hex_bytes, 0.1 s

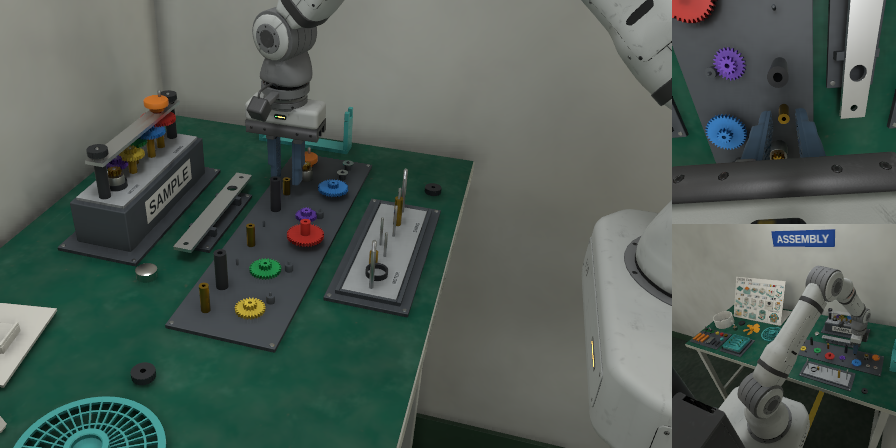R -60 533 969, 0 100 0, -96 0 28, 24. Base. Camera 568, 2 54 84, 100 -3 0

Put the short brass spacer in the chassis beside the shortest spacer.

7F97FE818800800800C8F800800800
